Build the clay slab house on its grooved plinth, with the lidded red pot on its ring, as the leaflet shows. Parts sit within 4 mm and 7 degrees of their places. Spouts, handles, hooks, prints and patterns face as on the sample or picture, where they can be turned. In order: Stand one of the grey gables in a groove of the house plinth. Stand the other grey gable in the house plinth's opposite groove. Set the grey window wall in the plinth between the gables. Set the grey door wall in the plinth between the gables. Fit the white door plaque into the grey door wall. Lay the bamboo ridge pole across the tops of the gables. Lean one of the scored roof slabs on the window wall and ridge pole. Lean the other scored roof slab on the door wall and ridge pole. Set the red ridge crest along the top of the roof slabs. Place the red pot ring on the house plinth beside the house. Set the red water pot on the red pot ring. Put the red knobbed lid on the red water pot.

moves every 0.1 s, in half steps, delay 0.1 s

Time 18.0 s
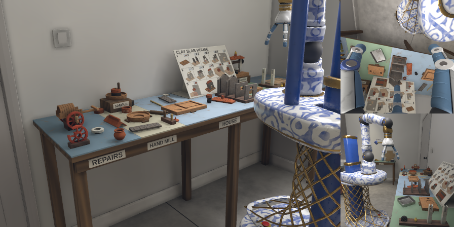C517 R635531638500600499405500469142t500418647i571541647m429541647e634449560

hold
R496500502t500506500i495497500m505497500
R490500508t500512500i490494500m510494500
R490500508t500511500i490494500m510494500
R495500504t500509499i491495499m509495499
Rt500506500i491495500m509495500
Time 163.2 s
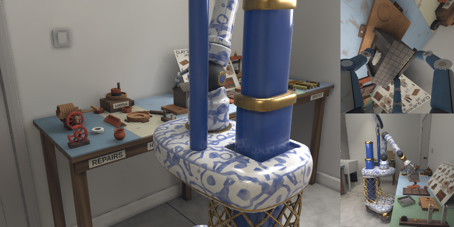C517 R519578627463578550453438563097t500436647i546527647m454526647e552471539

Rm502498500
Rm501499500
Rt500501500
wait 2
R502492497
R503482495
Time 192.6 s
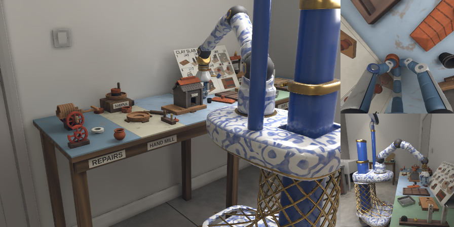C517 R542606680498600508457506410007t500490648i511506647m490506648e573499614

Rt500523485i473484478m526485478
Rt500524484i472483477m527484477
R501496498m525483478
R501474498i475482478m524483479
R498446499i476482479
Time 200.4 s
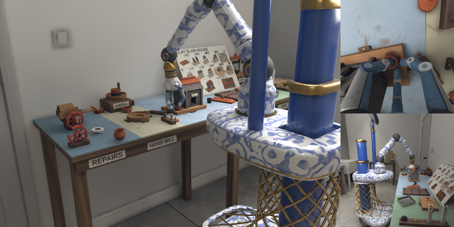C517 R502601614509599505401508512018t500483646i514508645m484509646e543479581

hold
R498504499i509506504
R496502499i509506505m496502502
hold
hold
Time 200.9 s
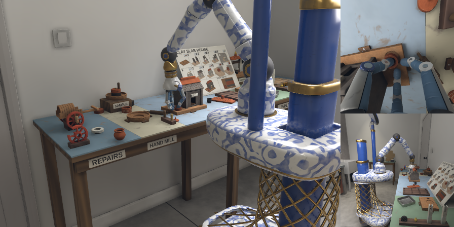C517 R502601614509599505401508512020t500483646i515509646m483510647e543479581

R497504498m499501501
R495504497i508506504m500501500
R495504494m501500500
R497504490m502500500
R500504490i508506504m502500500
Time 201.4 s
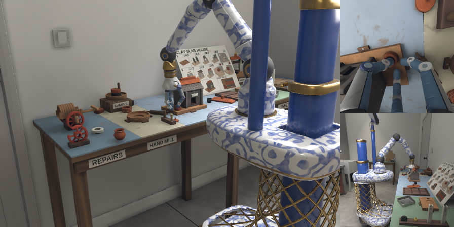C517 R501601613509599505401508512021t500482646i515508646m482510648e543479580

R503504492m503500499
R508504496i496498498m504500499
R510504497i493495497m504499499
R509504501
R507502505m503497499
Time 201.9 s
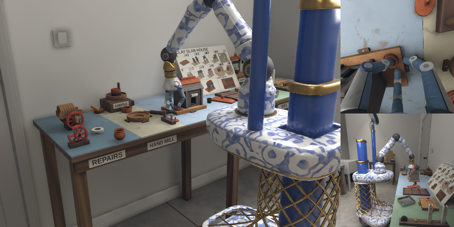C517 R502601612509599506401508512023t500482646i519511648m484511647e543478580

R504502508i498498499
R501502508i497497499
R499502509i495497498m499500500
R497504508
R499504502i492498497
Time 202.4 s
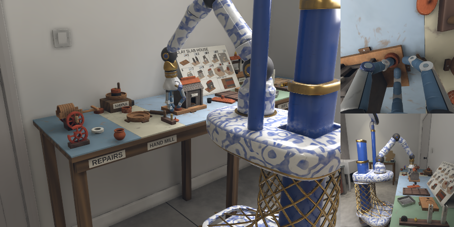C517 R502601613509599505401508512021t500483646i520509648m486508646e543479580

R500502497i491498497
Ri490499497
hold
R502502501i491498497
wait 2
R502484501i491497497
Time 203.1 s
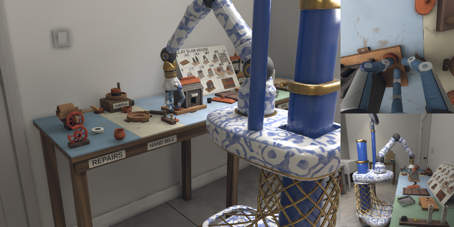C517 R502601613509599505401508512020t500483646i516509647m484508646e543479580

R500466500
R490454493i496498498
R479454485i504501501
R475462483i506502502
R480472486
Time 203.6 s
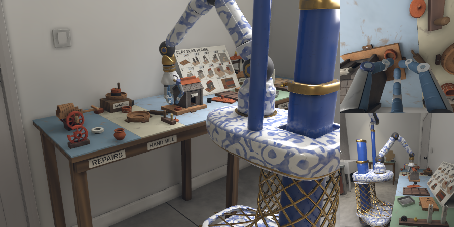C517 R500593611509599505401508512015t500483646i510507645m485509646e546476577

R490486493
hold
hold
hold
R486498478t500494500i506503500m495503500
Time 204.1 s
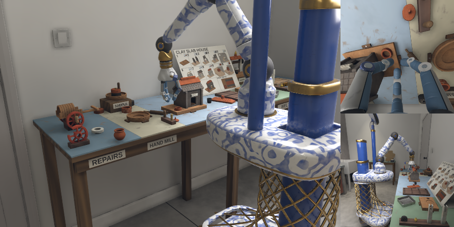C517 R497590609509599505401508512018t500483646i514509646m485509646e546475575

R472494453501498498500t500488500i511506500m490506500
R456492430t500484500i515508500m486508500
R450492418504498498500t500486500i513507500m487507500
R445494412
R442494408502500497500
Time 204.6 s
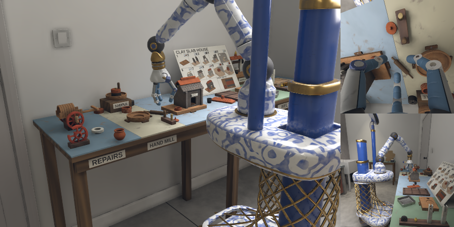C517 R488588594510599508401510511052t500465646i529517646m471517646e542475570

R444496409502500497500
R444498409502498497500
R444500406
R444500409503498500500
R444500409504498498500
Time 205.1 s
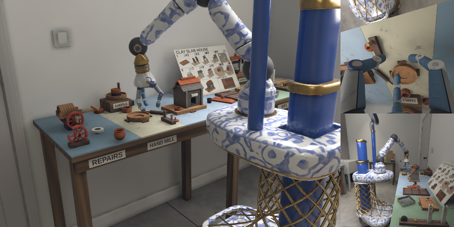C517 R474587570513599510401512511057t500463646i532518646m468518646e533478561

R444500409
R444502409501500498500
R444502409501498498500
R445500412504498498500
R447500416
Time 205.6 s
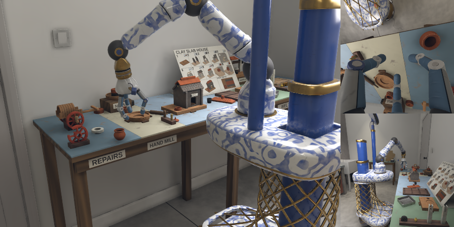C517 R459588546515598514401514510057t500463646i532518646m468518646e521486551

R456500427503500500500
R469502446501498498500
R478500465
R486500478
R492500487
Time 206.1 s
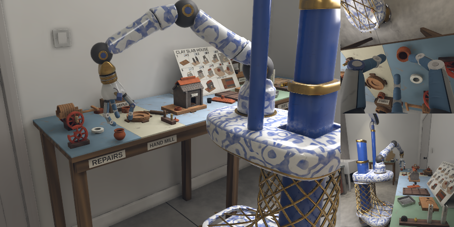C517 R450588531517597516402515509057t500463646i532518646m468518646e512495542

R496500492500500500500
hold
hold
hold
hold
R498524506502500501500
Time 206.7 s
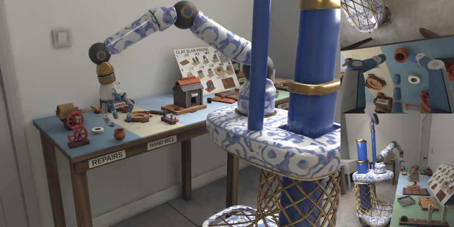C517 R449588530516597516402515509057t500463646i532518646m468518646e511496541

R496550509
R497560508
R499556504
R502542501
R500530500
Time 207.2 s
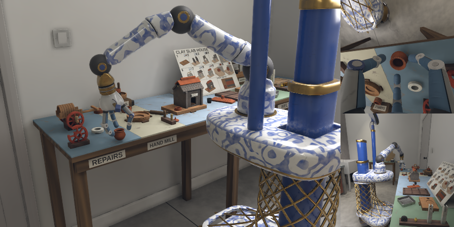C517 R449599531516597517402515509057t500463646i532518646m468518646e508501541

R500516500
R500510500
hold
hold
hold
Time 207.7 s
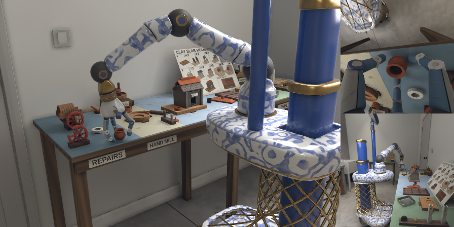C517 R449604531516597517401515509057t500463646i532518646m468518646e507503540

hold
Rt500502500i498499500m502499500
R500500500t500508500i493496500m507496500
Rt500502500i498499500m503499500
Rt500509497i488493496m513493496
Rt500503500i497498500m503499500
Rt500503501i498499501m503498501
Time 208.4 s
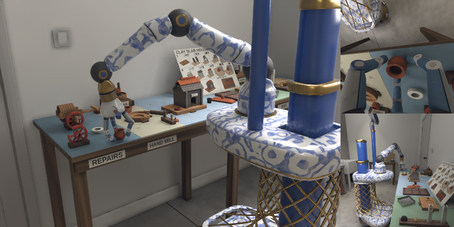C517 R449604531516597517401515509045t500469646i526515646m474515646e507503540

Rt500503500i495497499m505497499
Rt500513495i482490492m518490492
Rt500521490i473484484m527484484
Rt500521490m526485484
R500494500i474485485
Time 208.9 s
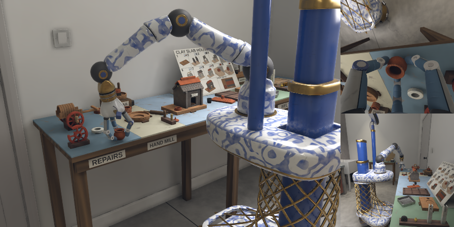C517 R449604531516597517401515509037t500472645i523513645m478513645e507503540

R500470500
R502444504
R513426519501502498500
R528424540
R545446564500504500500
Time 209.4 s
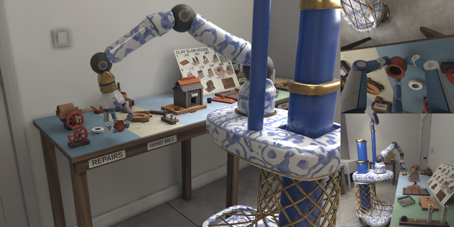C517 R449594533516597517402515509036t500473645i523513645m478513645e510498541

R559474583500506500500
R564488594501508498500
R566492598501508498500
R565492595500506500500
R567492596500506500500
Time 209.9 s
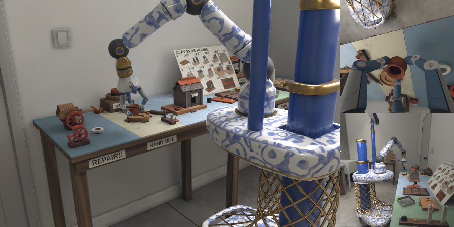C517 R464586554517597516402514515036t500473645i523513645m478513645e523484551

R567492596501506498500
R565494595501508498500
R567496596501508498500
R565498595501506498500
R564500594501506498500
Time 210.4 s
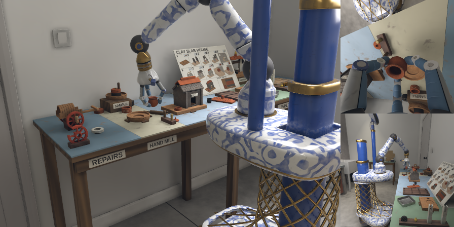C517 R481584579517597515403514521036t500473645i523513645m478513645e535476560

R564504597501508498500
R567508596501508498500
R566514591500506500500
R557522572502504501500
R548528556
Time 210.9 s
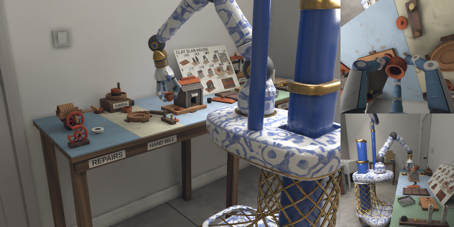C517 R498586604519597513405515527036t500473645i523513645m478513645e543474568

R533526533
R520520517
R511514508
R507508505
Ri473486485m525484485
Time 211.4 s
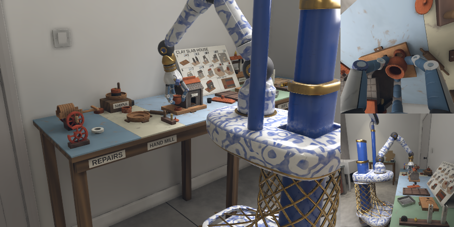C517 R506592613519597514405514528036t500473645i523513645m478513645e543475572

hold
hold
R500510500500502497500
R501522498501502496500
R501524498501500496500
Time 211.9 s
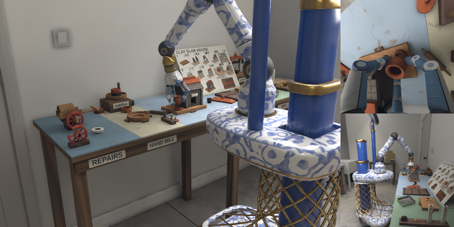C517 R506593613519597514405515528036t500473645i522513645m478513645e543475572

R502518497
R501512498501500498500
R500508500
R500504500
hold
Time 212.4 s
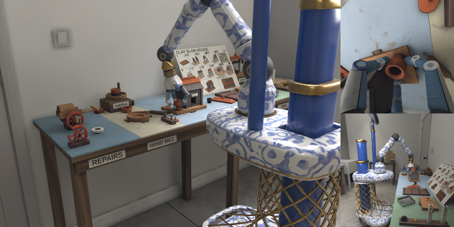C517 R506598613522596515406517528036t500473645i522513645m478512645e539478573

hold
Rt500510496i486492494m514492494
Rt500501500i499500500m501500500
Rt500499500i501500500m499500500
Rt500499500i501501500m499501500
Rt500498500i501501500m499501500
Rt500498500i502501500m499501500
Rt500497500i502501500m498501500
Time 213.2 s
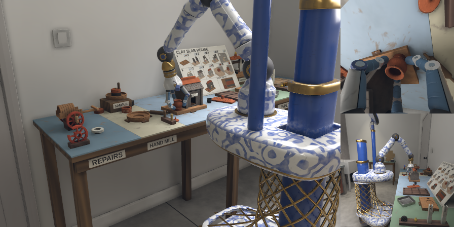C517 R507598613522596515406517528042t500470645i524515645m475514646e539478574

Rt500499500
Rt500499500i503501500m497502500
Rt500499501i503501501m497502501
Rt500498501i503501501m497502501
Ri503501501
hold
Rt500499500
hold
R498486499
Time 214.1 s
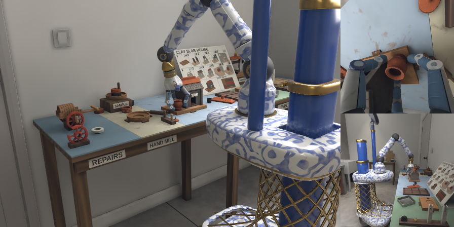C517 R507598613522596515406517528052t500466646i530517646m470517647e539478574

R493464495
R485446490
R475436483
R471440479
R472452480
